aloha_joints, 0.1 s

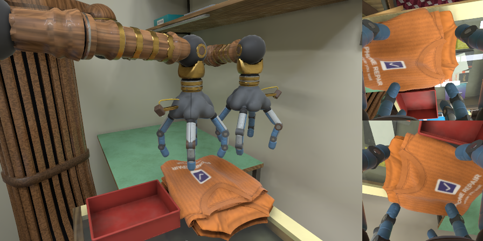R joints 25 91 -96 95 90 -84 -44, 690 -20 1102, 0 0 -100, -40 91 0, 140, tips 0 -80 179, 80 0 179, 0 79 179, -79 0 179. L joints 28 82 -85 76 81 -93 -130, 805 134 1102, 0 0 -100, 100 4 0, 139, tips 0 79 179, 80 0 179, 0 -79 179, -80 0 179. Torso joints 453. Base. Camera 969 -572 1377, -48 83 -28, 87 49 -3
[0.487, 1.430, -1.475, 1.335, 1.408, -1.631, -2.264, 0.71, 0.000, 0.079, 0.179, 0.080, 0.000, 0.179, 0.000, -0.079, 0.179, -0.080, 0.000, 0.179, 0.436, 1.582, -1.674, 1.662, 1.563, -1.464, -0.760, 0.71, 0.000, -0.080, 0.179, 0.080, 0.000, 0.179, 0.000, 0.079, 0.179, -0.079, 0.000, 0.179, 0.453, 0.000, 0.000, 0.000]

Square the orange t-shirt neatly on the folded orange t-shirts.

[0.473, 1.423, -1.487, 1.322, 1.396, -1.616, -2.317, 0.72, 0.000, 0.079, 0.179, 0.080, 0.000, 0.179, 0.000, -0.080, 0.179, -0.080, 0.000, 0.179, 0.445, 1.584, -1.697, 1.662, 1.564, -1.442, -0.884, 0.71, 0.000, -0.079, 0.179, 0.079, 0.000, 0.179, 0.000, 0.079, 0.179, -0.079, 0.000, 0.179, 0.451, 0.000, 0.000, 0.000]
